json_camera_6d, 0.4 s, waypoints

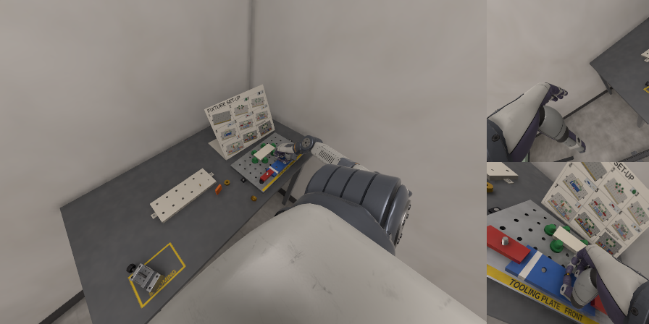R 203 -7 903, -7 63 77, -71 -58 41, 0, tips 18 36 106, 20 53 107, 6 43 69, -9 41 61, -21 40 55. L -561 334 29, 0 64 77, 71 54 -45, 96, tips 15 12 123, 21 -106 124, 4 -106 125, -13 -107 122, -28 -104 102. Base. Head -45 50. Camera 720, 0 -64 -77
{"right": {"position": [0.203, -0.007, 0.903], "rotation": [-0.704, 0.515, -0.490, -0.707, -0.576, 0.410], "gripper": 0.000, "thumb": [0.018, 0.036, 0.106], "index": [0.020, 0.053, 0.107], "middle": [0.006, 0.043, 0.069], "ring": [-0.009, 0.041, 0.061], "little": [-0.021, 0.040, 0.055]}, "left": {"position": [-0.561, 0.334, 0.029], "rotation": [0.709, -0.541, 0.453, 0.706, 0.543, -0.455], "gripper": 0.096, "thumb": [0.015, 0.012, 0.123], "index": [0.021, -0.106, 0.124], "middle": [0.004, -0.106, 0.125], "ring": [-0.013, -0.107, 0.122], "little": [-0.028, -0.104, 0.102]}, "base": [0.000, 0.000, 0.000], "head": [-0.784, 0.874]}

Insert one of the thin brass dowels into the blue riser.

{"right": {"position": [0.203, -0.006, 0.905], "rotation": [-0.704, 0.515, -0.489, -0.707, -0.577, 0.410], "gripper": 0.005, "thumb": [0.018, 0.030, 0.108], "index": [0.019, 0.058, 0.108], "middle": [0.006, 0.043, 0.069], "ring": [-0.010, 0.041, 0.061], "little": [-0.021, 0.040, 0.055]}, "left": {"position": [-0.561, 0.334, 0.029], "rotation": [0.709, -0.540, 0.453, 0.706, 0.543, -0.455], "gripper": 0.096, "thumb": [0.015, 0.012, 0.123], "index": [0.021, -0.106, 0.124], "middle": [0.004, -0.106, 0.125], "ring": [-0.013, -0.107, 0.122], "little": [-0.028, -0.104, 0.102]}, "base": [0.000, 0.000, 0.000], "head": [-0.781, 0.874]}
